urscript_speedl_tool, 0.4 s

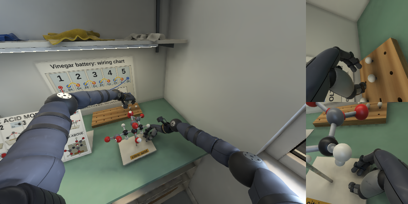R -43 555 429, -64 68 -36, -36 15 92, 22, tips 15 28 124, 24 65 125, 6 65 125, -10 41 66, -22 39 60. L -199 493 728, -21 88 42, -78 11 -62, 32, tips 15 -23 124, 24 -70 125, 6 -71 125, -10 -40 66, -21 -39 59. Base. Head 22 33. Camera 591, 0 54 84, 100 0 0

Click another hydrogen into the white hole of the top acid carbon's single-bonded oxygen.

speedl(in_tool([0.000, 0.000, 0.000, 0.00, 0.00, 0.00]), a=5) # right
rq_move(170) # right
set_thumb([0.000, 0.000, 0.000]) # right
set_index([0.000, 0.000, 0.000]) # right
set_middle([0.000, 0.000, 0.000]) # right
set_ring([0.000, 0.000, 0.000]) # right
set_little([0.000, 0.000, 0.000]) # right
speedl(in_tool([0.005, 0.000, 0.028, -0.01, 0.02, -0.01]), a=5) # left
rq_move(169) # left
set_thumb([0.000, 0.000, 0.000]) # left
set_index([0.000, 0.000, 0.000]) # left
set_middle([0.000, 0.000, 0.000]) # left
set_ring([0.000, 0.000, 0.000]) # left
set_little([0.000, 0.000, 0.000]) # left
set_base([0.000, 0.000, 0.000])
set_head([0.00, 0.00])
